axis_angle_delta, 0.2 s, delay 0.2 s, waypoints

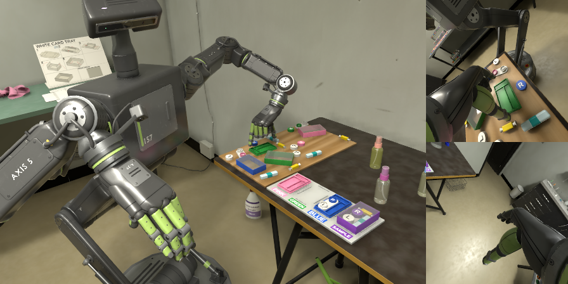R 379 -327 249, 0 0 -100, 100 0 0, 96, tips 15 -12 123, 21 106 124, 4 106 125, -13 107 122, -28 104 102. L 221 417 53, 0 -1 -100, 49 87 0, 67, tips 15 9 124, 15 -103 125, 6 -43 74, -10 -40 66, -22 -39 59. Base. Camera 709 -628 620, -51 74 -44, 84 53 -8

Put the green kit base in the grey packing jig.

right position: 0.0 0.0 0.0
left position: 0.2 -0.1 -0.1; gripper: 6.7; thumb: 0.0 0.0 0.0; index: 0.0 0.0 0.0; middle: 0.0 0.0 0.0; little: 0.1 0.0 0.0
base: 0.0 0.0 0.0
